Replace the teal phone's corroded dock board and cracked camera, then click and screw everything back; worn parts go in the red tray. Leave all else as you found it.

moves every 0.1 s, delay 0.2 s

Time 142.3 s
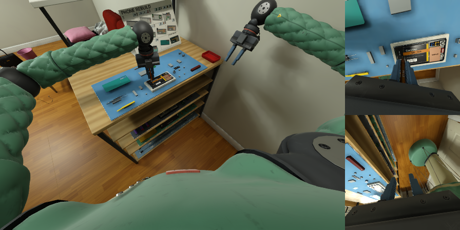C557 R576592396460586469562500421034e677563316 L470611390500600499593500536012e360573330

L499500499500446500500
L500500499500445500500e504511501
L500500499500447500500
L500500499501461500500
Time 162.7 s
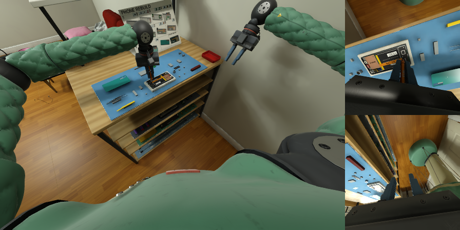C557 R576592396460586469562500421034e677563316 L470610390500600500403500476012e359564330

L499501499500447500500
L499501499500446500500
L499500498500446500500
L500500498500446501500e505507503
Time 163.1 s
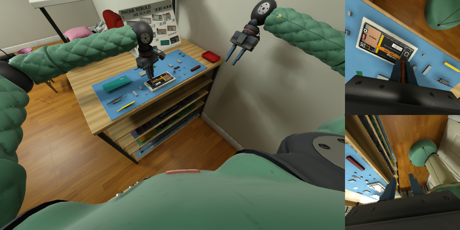C557 R576592396460586469562500421034e677563316 L469611390500600500450500413012e359566330

L500501498500446501500
L499501498500448500500e504506502
L499500499500448500500
L499501499500446500500
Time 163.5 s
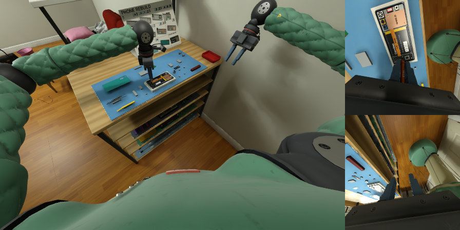C557 R576592396460586469562500421034e677563316 L470610390499600500528500404012e360568330

L500501499500445500500
L499500499500446500500e504510501
L499500499500448500500
L499501498501448500500
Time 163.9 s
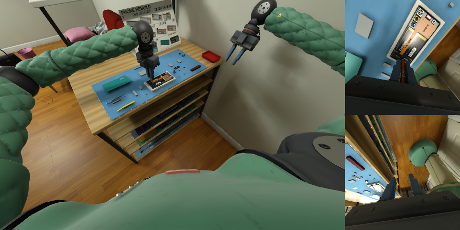C557 R576592396460586469562500421034e677563316 L470611390500600499589500454012e360571330

L500500498501447500500e505508502
L500500499500447500500
L499501499499446500500
L499500499500447500500
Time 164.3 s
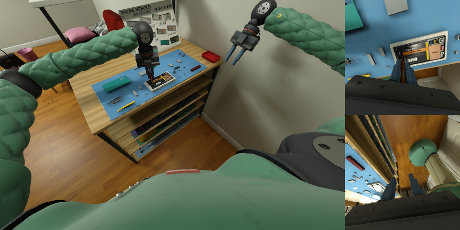C557 R576592396460586469562500421034e677563316 L470611390500600500595500531012e360574330

L499500499500446500500e504508501
L499500499500447500500
L499501499500449500500
L499500499500462500500
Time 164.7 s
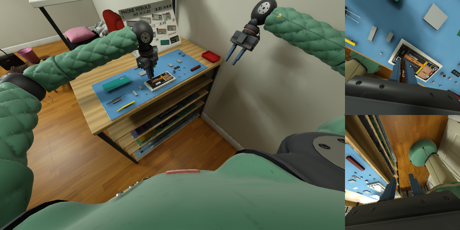C557 R576592396460586469562500421034e677563316 L470611390500600499545500589012e361577329

L499500499500477500500
L499501499500490500500
hold
hold
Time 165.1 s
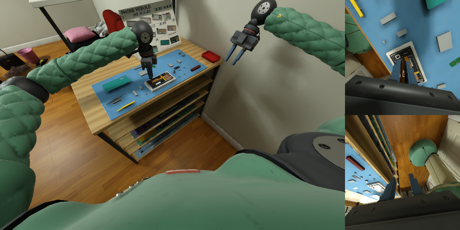C557 R576592396460586469562500421034e677563316 L470611390501600500498500600012e362581329

L499495499
L500489499e504492505
L503487500500504500500e503481507
L506489502500510500500e505476509
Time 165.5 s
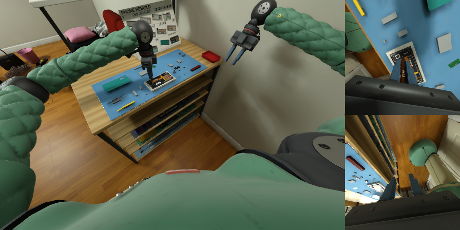C557 R576592396460586469562500421034e677563316 L470610390501600499496501600012e362581329

L512493506501520500500e512482512
L518497510501528500500e519490515
L522499513500533500500
L523498514500537500500
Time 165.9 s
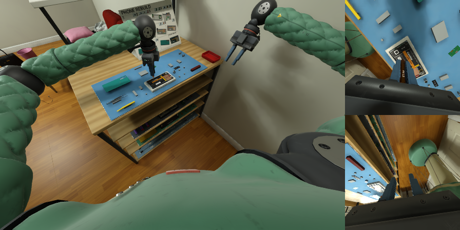C557 R576592396460586469562500421034e677563316 L474607392500600500518500598012e363572332

L525497514501539500500
L525498514501539500500
L525498513500538499500e528494516
L525498513500539499500
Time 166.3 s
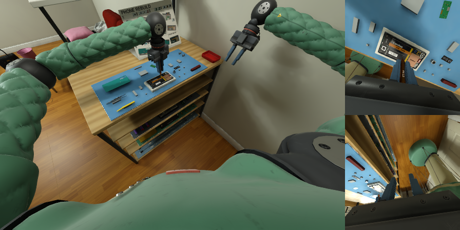C557 R576592396460586469562500421034e677563316 L484606399500600500567500574012e373569339

L525498514501539500500
L525499515501539500500
L524498514501538500500
L524498514500538500500
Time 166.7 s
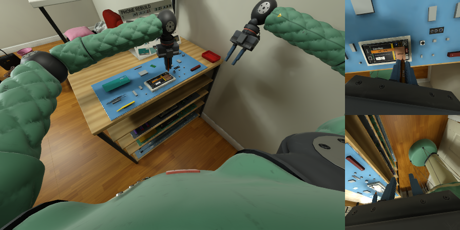C557 R576592396460586469562500421034e677563316 L496606405500600500597500525012e384566345

L525498514500538500500e531493512
L526498514501539499500
L525498514501539499500
L525498514500539500500
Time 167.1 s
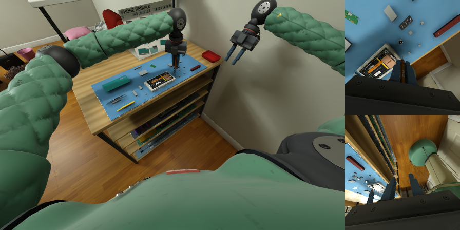C557 R576592396460586469562500421034e677563316 L506606412500600499595500468012e395564350

L525498514501539500500
L525498514501539500500e536495509
L524499514501538500500e535493508
L525498514501538500500
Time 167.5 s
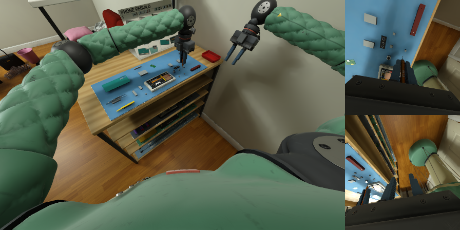C557 R575592396460586469562500421034e677563316 L517606419500600500562500421012e407561354

L524497514500538500500
L524497514500538500500
L522498512501535499500
L519499510501529499500e532499503
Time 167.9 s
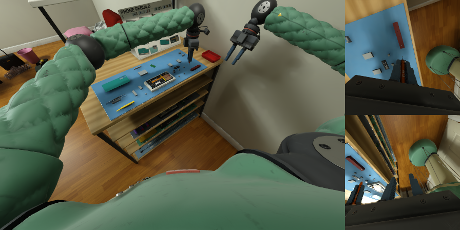C557 R575592396460586469562500421034e676563316 L528606426499600499508499400012e420558356

L514500508501523500500e528498502
L510502505501516500500
L505507502500509500500
L502511500500504500500
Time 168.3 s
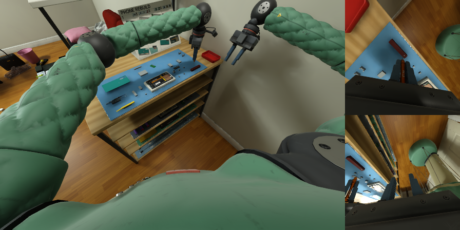C557 R575592396460586469562500421034e676563316 L536607430500600500469500405012e431557357

L500509499
L499505499
L499501498
L500499498
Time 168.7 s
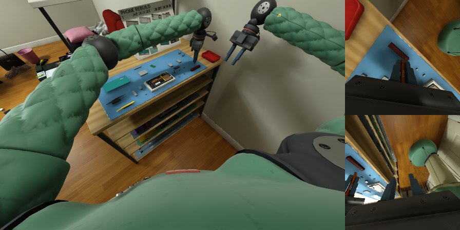C557 R575592396460586469562500421034e676563316 L537611431500600500463500407012e433559357

hold
hold
hold
hold
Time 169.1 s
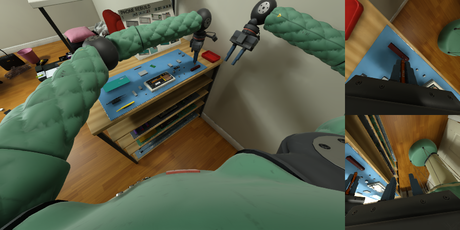C557 R575592396460586469562500421034e676563316 L537612431500600500463500407012e433560357

hold
L499499499
hold
L499500499
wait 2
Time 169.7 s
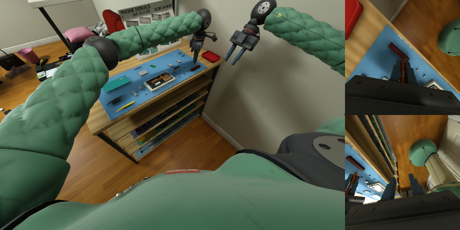C557 R575592396460586469562500421034e676563316 L537612431500600500463500407012e433560357

L499498499
L499496499
hold
hold
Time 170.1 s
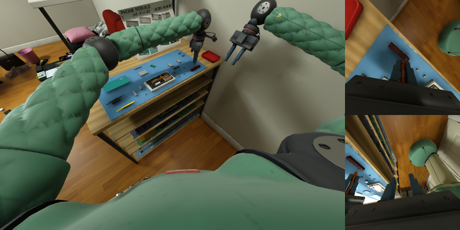C557 R575592396460586469562500421034e676563316 L537612431500600500463500407012e433560357

hold
hold
hold
hold
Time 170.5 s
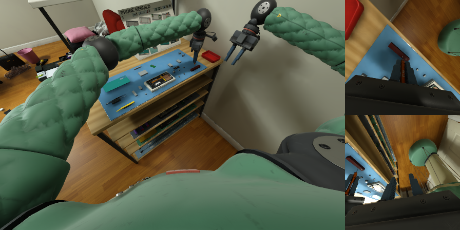C557 R575592396460586469562500421034e676563316 L537612431500600500463500407012e433560357

hold
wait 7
L499498498500500499500
hold
hold
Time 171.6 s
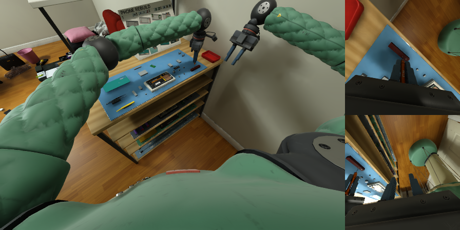C557 R575592396460586469562500421034e676563316 L537612431500600500463500407012e433560357

hold
hold
L500498499500500501500
hold
hold
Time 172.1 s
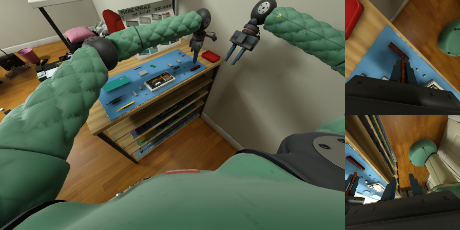C557 R575592396460586469562500421034e676563316 L537612431500600500463500407012e433560357

hold
L499499499
hold
L499500499
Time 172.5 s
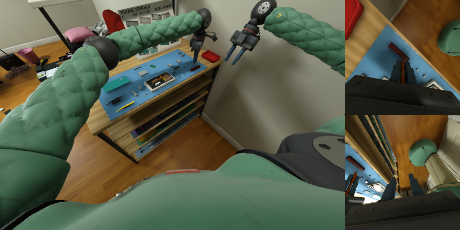C557 R575592396460586469562500421034e676563316 L537612431499600500463500407012e433560357

hold
hold
hold
L500497498
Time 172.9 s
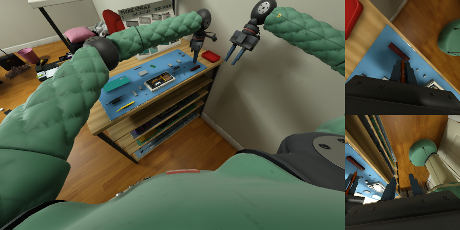C557 R575592396460586469562500421034e676563316 L537612431499600500463500407012e433560357

L500496498
L499496499
L499497499
hold
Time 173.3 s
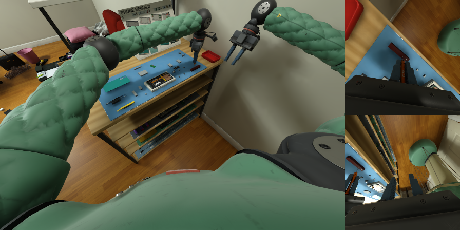C557 R575592396460586469562500421034e676563316 L537612431499600500463500407012e433560357

hold
L499498498501500499500
hold
L499498498500500499500
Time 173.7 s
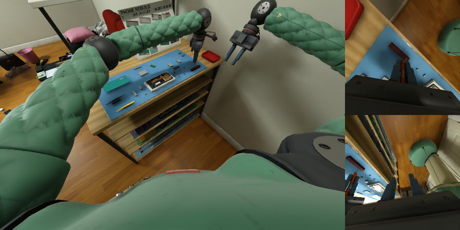C557 R575592396460586469562500421034e676563316 L537611431499600500463500407012e433560357

hold
L499499499
hold
hold
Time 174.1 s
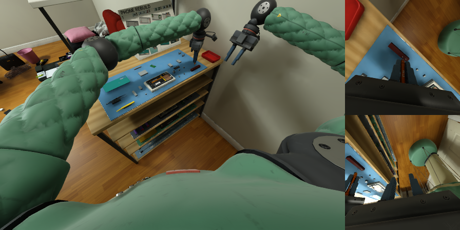C557 R575592396460586469562500421034e676563316 L537611431501600500463500407012e432560357

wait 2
L500498498
L500498498501500501500
hold
L499498499500500500500
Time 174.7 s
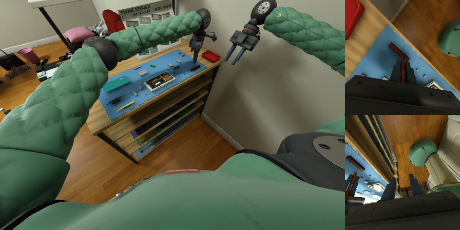C557 R575592396460586469562500421034e676563316 L537612431501600500463500407012e432560357

hold
hold
hold
hold
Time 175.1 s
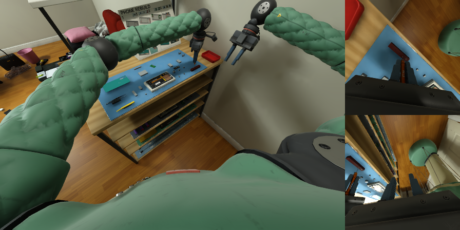C557 R575592396460586469562500421034e676563316 L537612431500600501463501407012e433560357

L500498498499500500500
hold
L499498499
hold
hold
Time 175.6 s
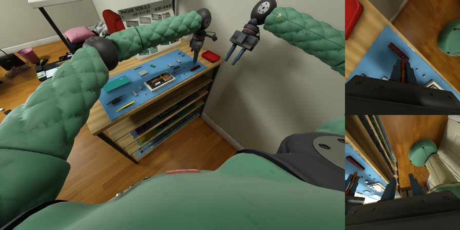C557 R575592396460586469562500421034e676563316 L537612431500600500463500407012e433560357

hold
hold
L499500499
hold
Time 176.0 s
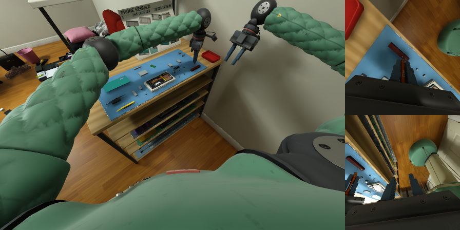C557 R575592396460586469562500421034e676563316 L537612431500600500463500407012e433560357

hold
hold
hold
L500496498
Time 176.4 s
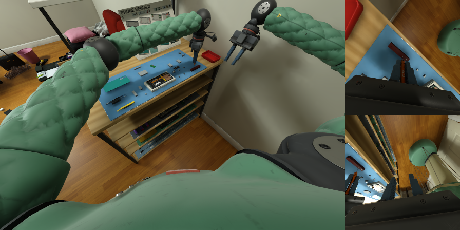C557 R575592396460586469562500421034e676563316 L537612431500600500463500407012e433560357

hold
L499497499
L499498499
hold
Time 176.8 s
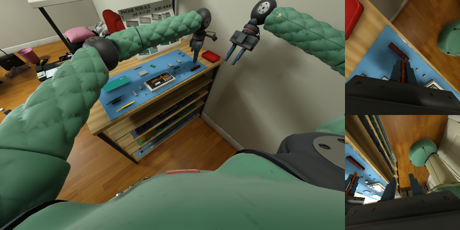C557 R575592396460586469562500421034e676563316 L537611431500600500463500407012e433560357

hold
hold
L499498498501500499500
hold
hold
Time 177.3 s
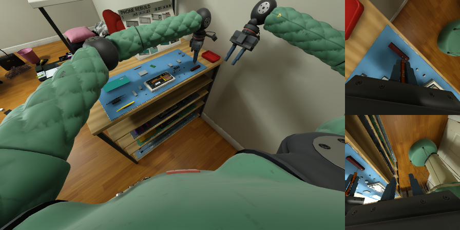C557 R575592396460586469562500421034e676563316 L537611431500600500463500407012e433560357

hold
L500500499
L499501499
hold
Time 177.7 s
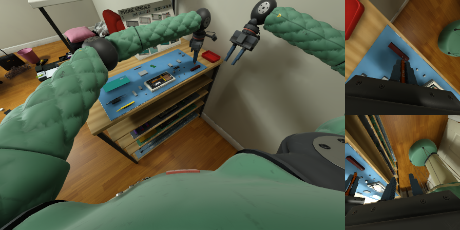C557 R575592396460586469562500421034e676563316 L537611431501600500463501407012e432560357

L499499498
hold
hold
L499499499
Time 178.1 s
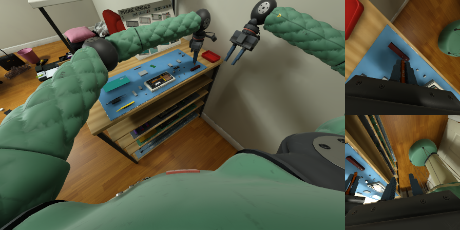C557 R575592396460586469562500421034e676563316 L537612431501600500463501407012e432561357

hold
hold
L499498499
L499496499
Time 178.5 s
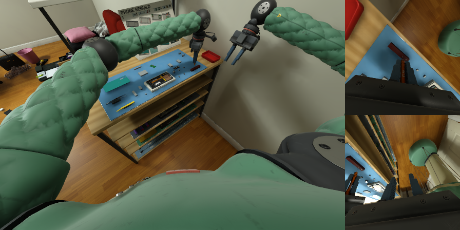C557 R575592396460586469562500421034e676563316 L537612431501600500463501407012e432561357

L500495498
L500496498
hold
hold
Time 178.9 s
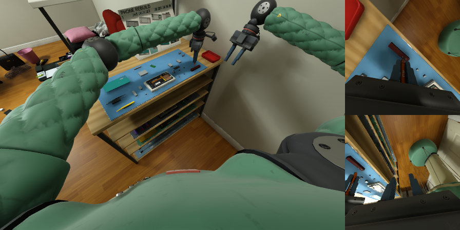C557 R575592396460586469562500421034e676563316 L537612431501600500463501407012e432560357

L499498499500500501500
L500499499
Le512499501
hold
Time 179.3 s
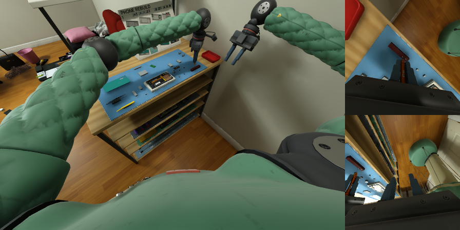C557 R575592396460586469562500421034e676563316 L537611431500600500463500407012e433560357

hold
hold
hold
hold
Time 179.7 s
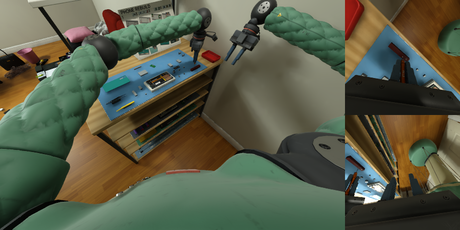C557 R575592396460586469562500421034e676563316 L537611431500600500463500407012e433559358

L499498498500500499500
hold
hold
hold
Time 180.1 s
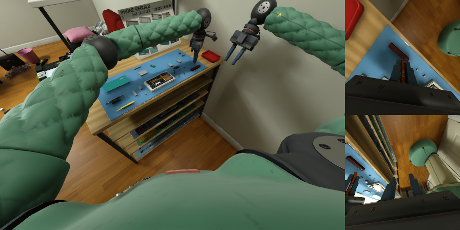C557 R575592396460586469562500421034e676563316 L537611431500600500463500407012e433559357

L499499499
L499500499
hold
L499499498
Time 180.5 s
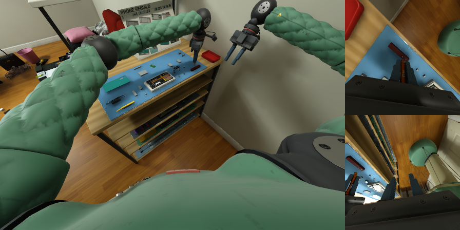C557 R575592396460586469562500421034e676563316 L537612431500600500463500407012e432559357

hold
hold
L500499499
hold
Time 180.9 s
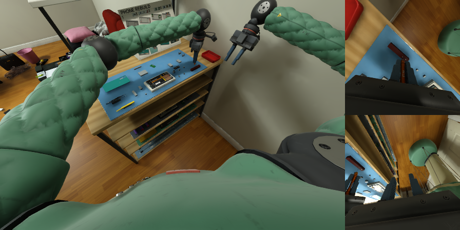C557 R575592396460586469562500421034e676563316 L537612431501600500463500407012e432560357

hold
hold
L499497499
L499496499
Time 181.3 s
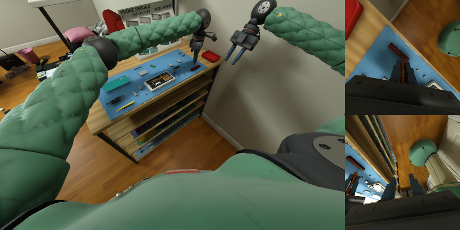C557 R575592396460586469562500421034e676563316 L537612431501600500463500407012e432560358

hold
hold
hold
hold
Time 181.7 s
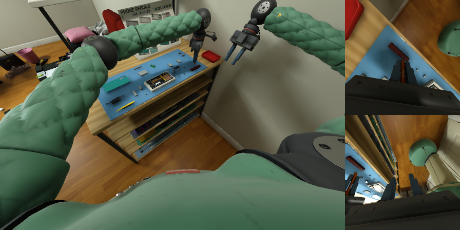C557 R575592396460586469562500421034e676563316 L537611431501600500463500407012e432559357

L499500499
hold
hold
L500499498
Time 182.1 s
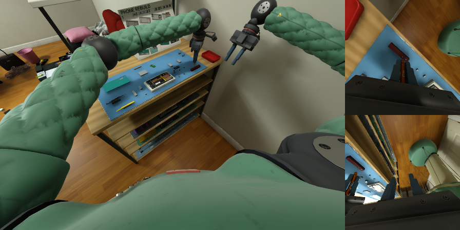C557 R575592396460586469562500421034e676563316 L537612431501600500463500407012e432559357

hold
hold
hold
L499497499
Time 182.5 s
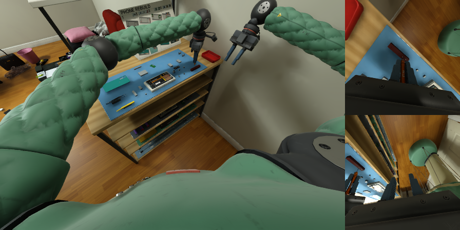C557 R575592396460586469562500421034e676563316 L537612431501600500463500407012e433560358

L499496499
L499496499
hold
hold
